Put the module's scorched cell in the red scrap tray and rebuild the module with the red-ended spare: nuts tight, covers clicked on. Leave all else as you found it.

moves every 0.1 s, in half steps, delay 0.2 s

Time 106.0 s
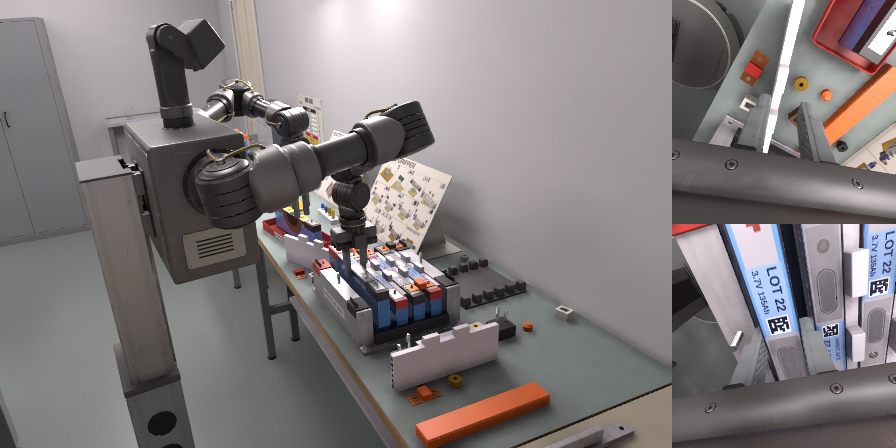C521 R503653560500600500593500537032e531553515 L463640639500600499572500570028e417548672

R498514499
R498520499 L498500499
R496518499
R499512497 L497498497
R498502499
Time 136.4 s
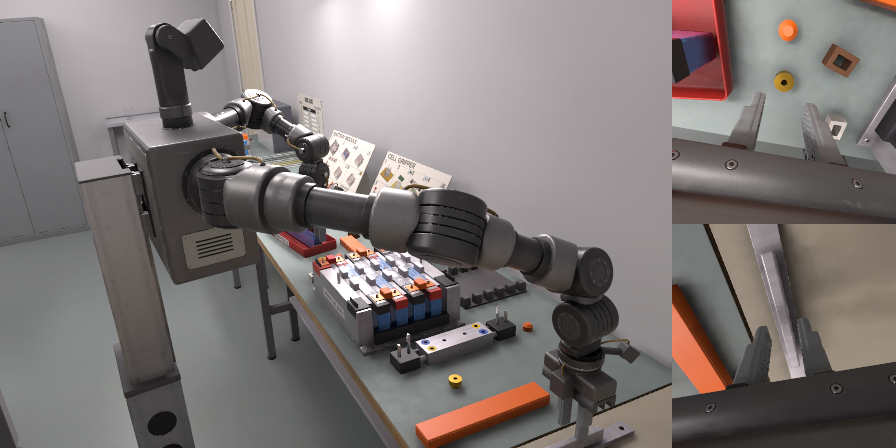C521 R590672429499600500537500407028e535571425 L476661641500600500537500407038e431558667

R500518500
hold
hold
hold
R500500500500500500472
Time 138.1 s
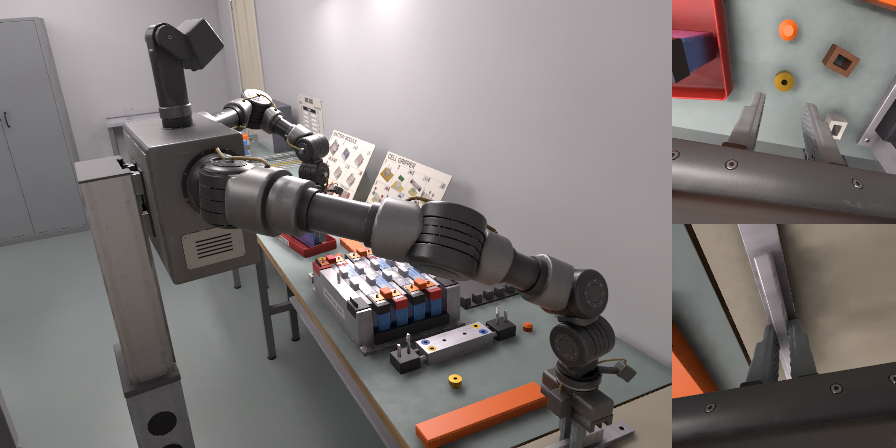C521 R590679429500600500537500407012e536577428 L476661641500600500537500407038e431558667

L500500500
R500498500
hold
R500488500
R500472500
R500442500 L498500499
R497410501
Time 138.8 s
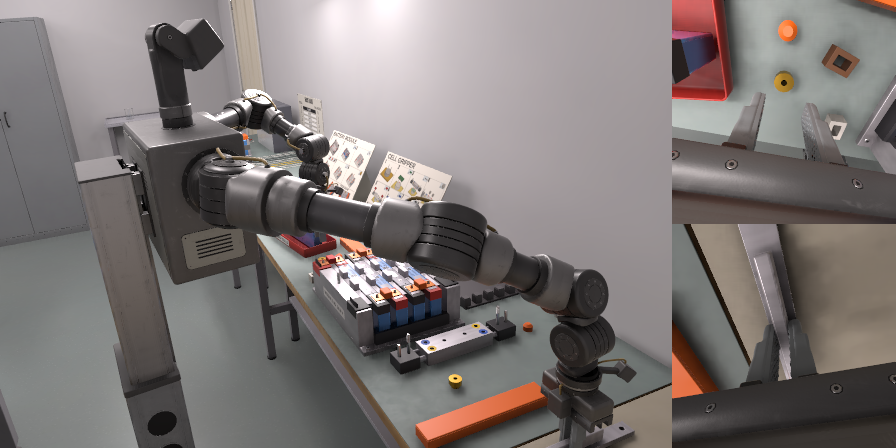C521 R590679429500600500537500407012e536576428 L476661641500600500537500407038e432558667

R491386512
R482376530
R470378555
R458386582
R446408606e491448495
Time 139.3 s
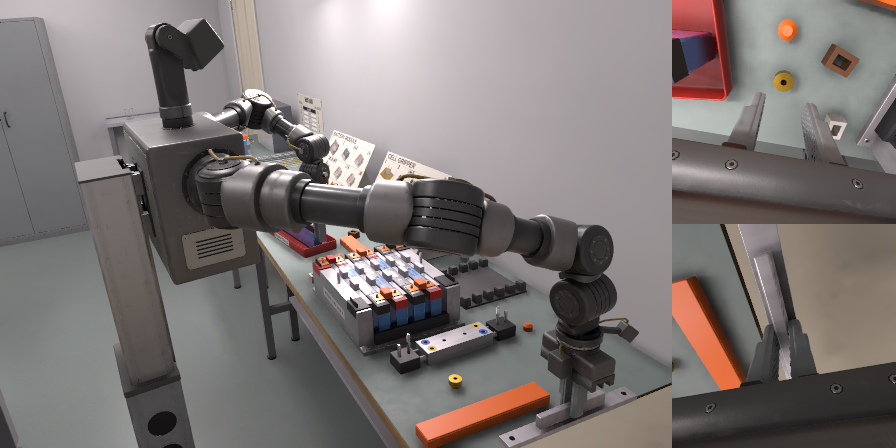C521 R589657432500600500537500407012e533563420 L476661641500600500537500407038e432558667

R439436620e500452511
R433466624e510466525
R432486626e518480537
R433496629e526488551
R431500628e528476566
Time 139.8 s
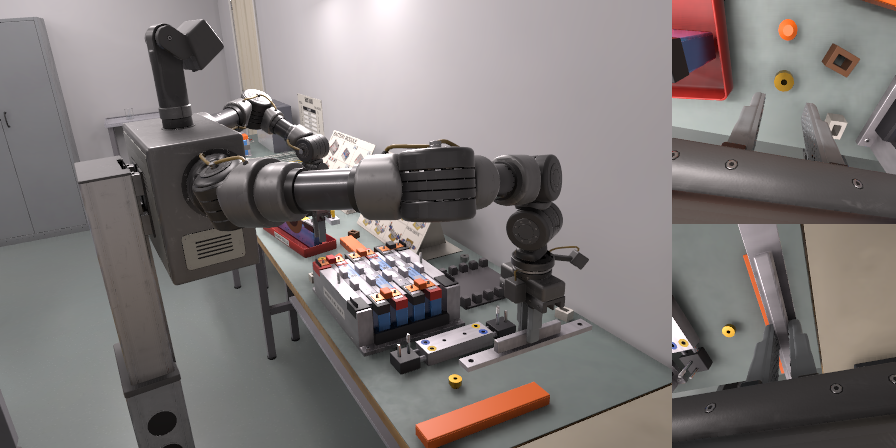C521 R576637456501600500537499407012e531551419 L476661641500600500537500407038e431558667

R431500628e529474575
R431498628e530482584
R431498628e530492595
R432500626e527494603
R433500629e523496612
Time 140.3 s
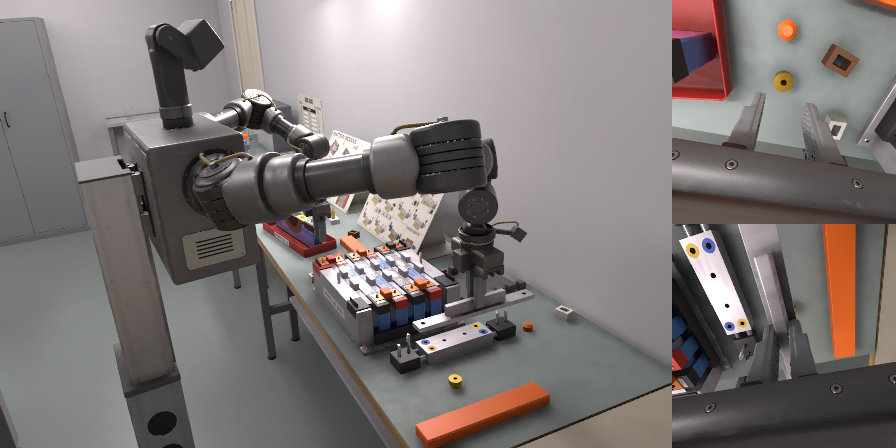C521 R560637488500600500537500407012e538547435 L476661641500600500537500407038e432558667

R432500626e517496618
R432498626e510496619
R432498626e502500627
R432496626500502500500e495502631
R435498625e482488630
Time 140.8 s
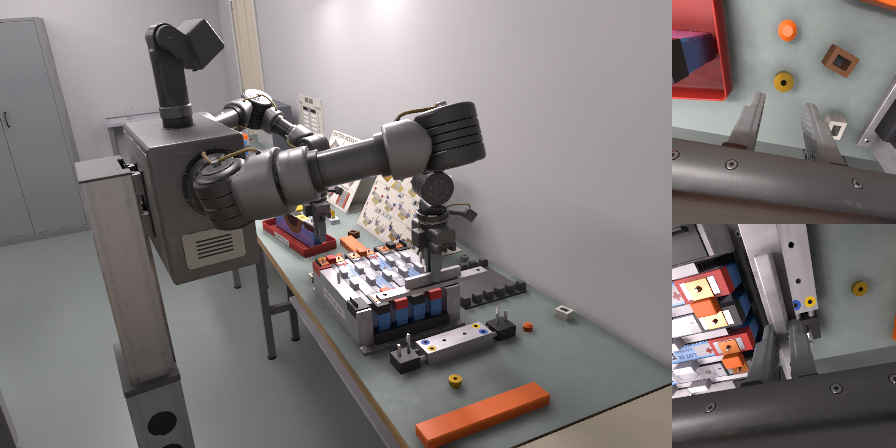C521 R544638519500600500537500407012e543545463 L476661641500600500537500407038e432558667

R436498623e468478633
R436496621e462484627
R439496614e460494615
R448498596
R463510569
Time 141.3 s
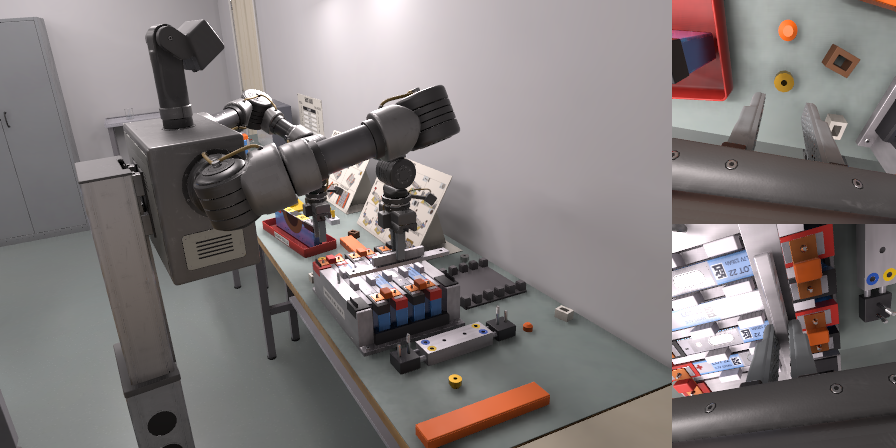C521 R528637550500600499536499407012e538543496 L476661641500600500537500407038e431558667

R478528541
R489536517
R498524506
R500510500
hold
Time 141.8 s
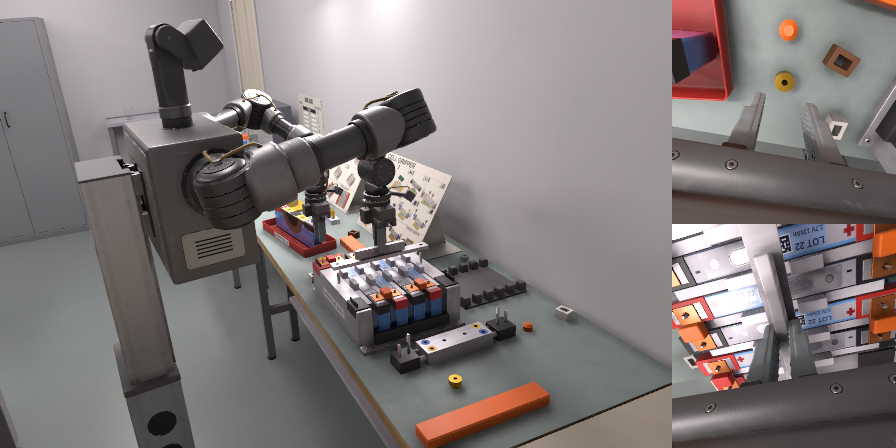C521 R519642566500600499536499407012e532547512 L476661641500600500537500407038e432558667

hold
hold
hold
R501504498
R499512497
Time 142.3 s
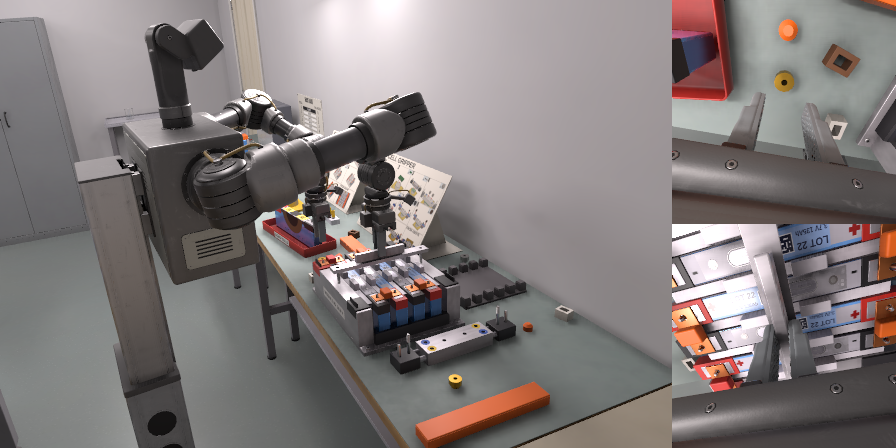C521 R519644566500600500536500407012e532549513 L476661641500600500537500407038e432558667

R499520497
R498526499
R498530499
R500528500
R500520500
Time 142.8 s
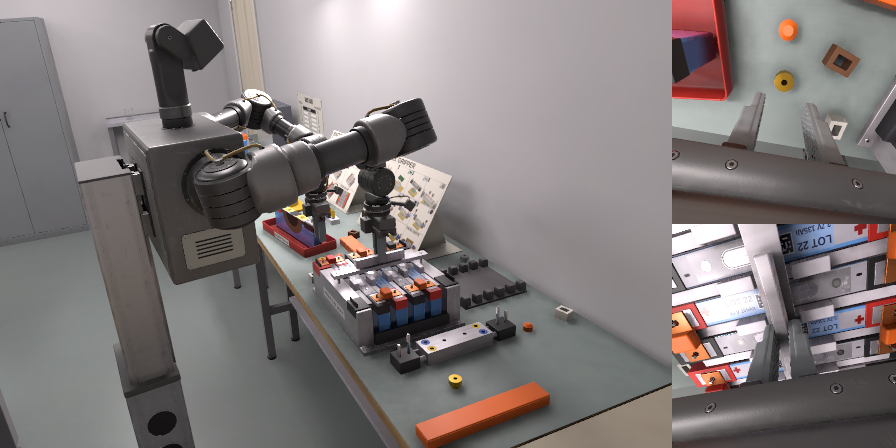C521 R519648566500600500536500407012e532551513 L476661641500600500537500407038e431558667

R500514500
hold
hold
hold
R498504499500500500516
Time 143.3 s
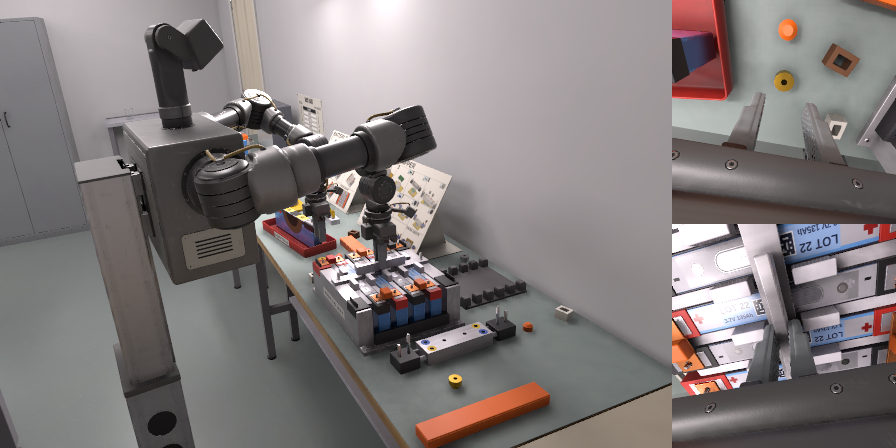C521 R519652566500600500536500407012e532555514 L476661641501600500537500407038e432558667

hold
hold
hold
R501498498
R501482498
R500464500
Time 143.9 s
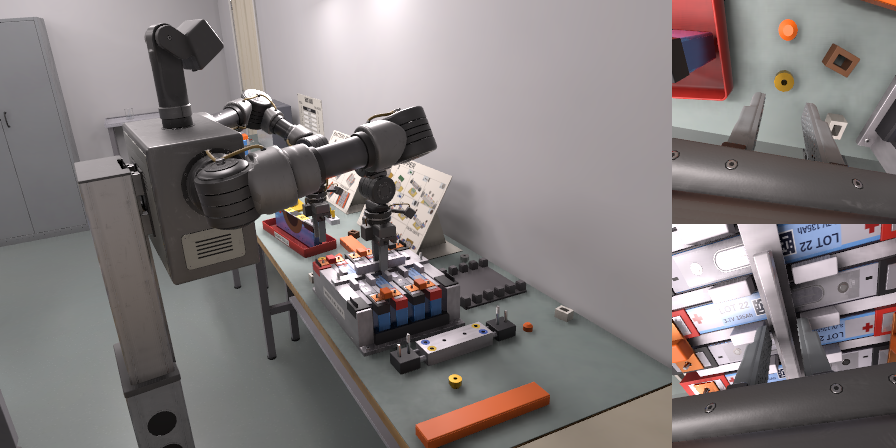C521 R519653566500600500536500407028e532555514 L476661641500600500537500407038e432558667

R500438500
R500428494500500500510
R508442479
R517470457
R528490427e528484432
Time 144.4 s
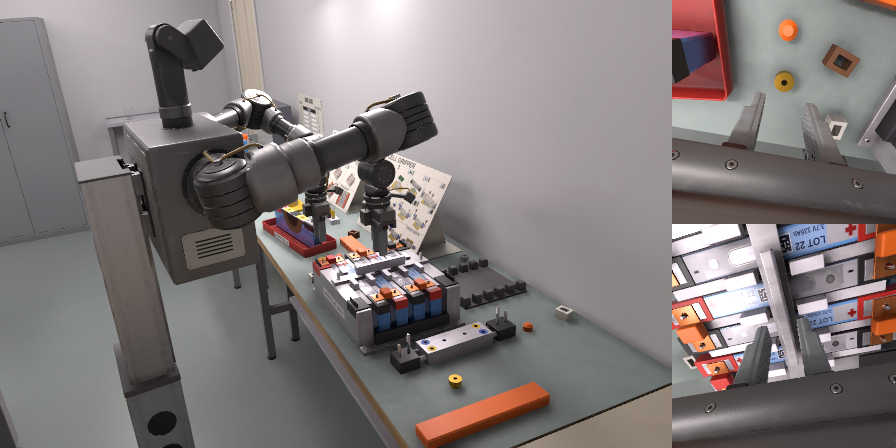C521 R519640565500600500536500407028e533548511 L476661641500600500537500407038e431558667

R538496401e533482408
R544500380
R546500370
R547500366
R549500367
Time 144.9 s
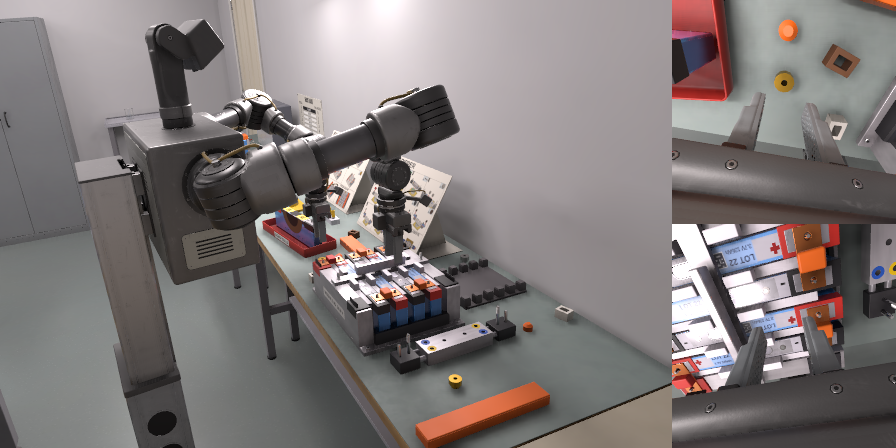C521 R527638544500600500536500407038e539543493 L476661641500600500537500407038e432558667

R548500369e507500365
R548502369e495498367
R548514369e488506369
R547532368
R546562376
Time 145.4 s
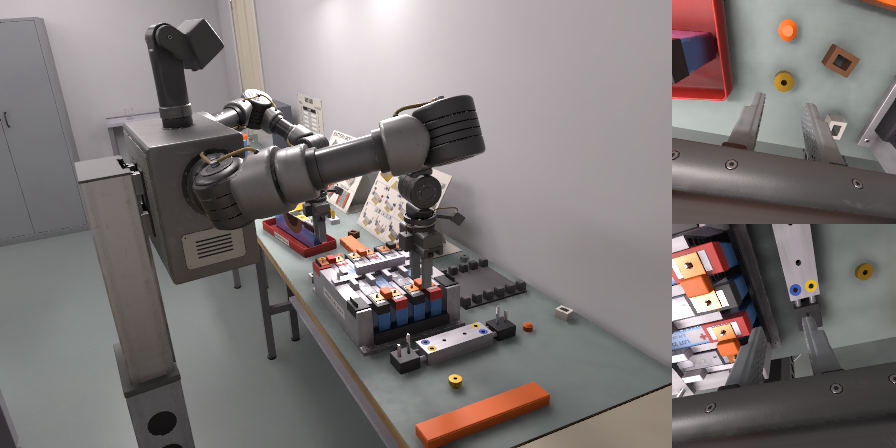C521 R540639511500600500536500407038e542543459 L476661641500600500537500407038e431558667

R543590384
R534596406e485572428
R525578435e488562453
R513546466
R505520487
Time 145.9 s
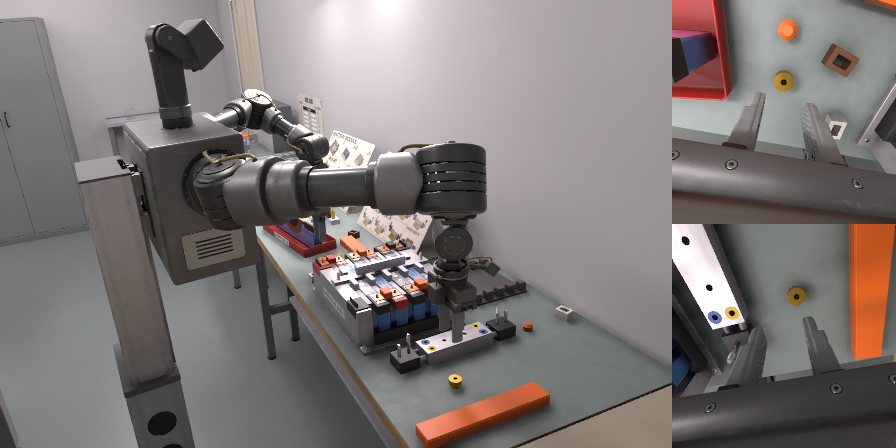C521 R550656483499600500536500407038e538555433 L476661641500600500537500407038e431558667

hold
R500500500
hold
hold
R500514500 L500514500
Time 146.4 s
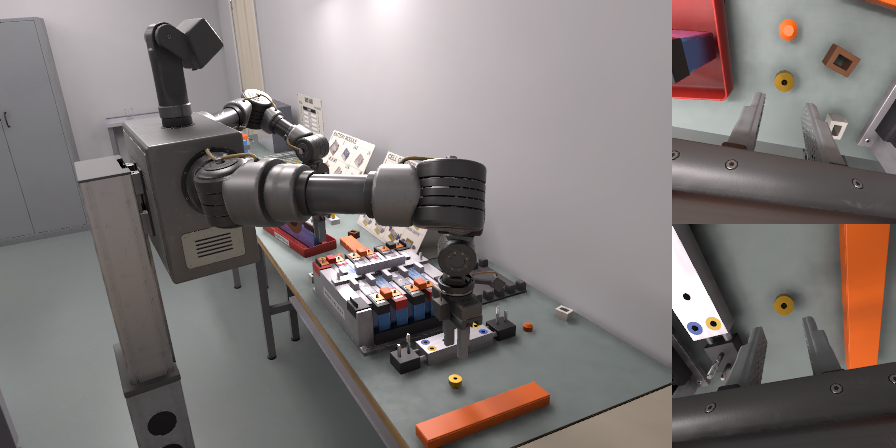C521 R551661480500600500536500407038e537560429 L476661641501600500537500407038e432558667

R499532502 L500532500
R499560502 L498562499
R500580500 L500582500
R500582500 L500582500499498502500
R500564500 L500564500
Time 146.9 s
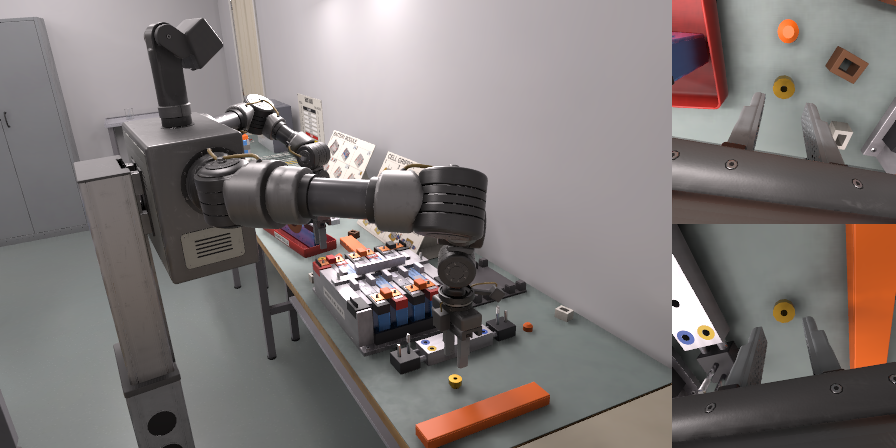C521 R551669480500600500536500407038e538564431 L476669641500600500537500407038e433562667

R500536500e498530499 L498538499
R498518499e496524494 L498518499
Le495508502
L500500500
hold
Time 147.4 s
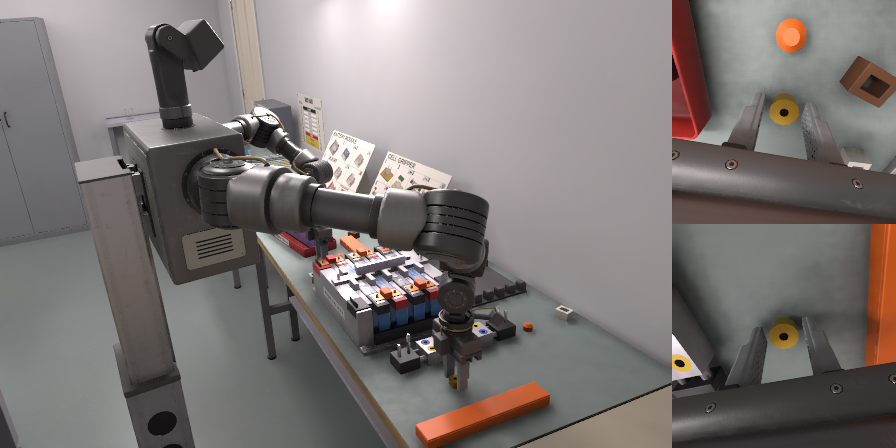C521 R551681480500600500536500407038e539574433 L476681641500600500538500407038e435572665

R500498500500498500475 L502500501500500500474
hold
R498500499
hold
hold
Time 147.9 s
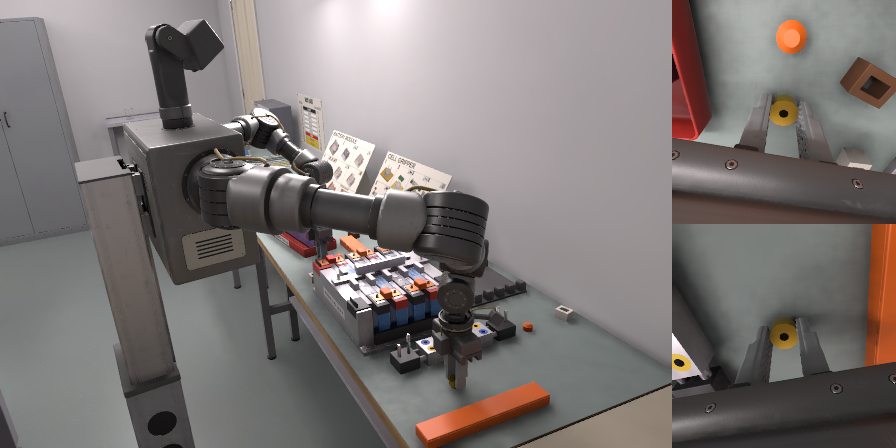C521 R551681480500600500537500407025e538574433 L476681641500600500538500407025e435573665

hold
R500482500 L498482499
R500460500 L498460499
R500426500 L501426498501500498500
R499400504500498500500 L500400496500498500500
R498384523500488500500 L502382479500488500500
R498380544500476500500e507428522 L506380455500472500500e507424492
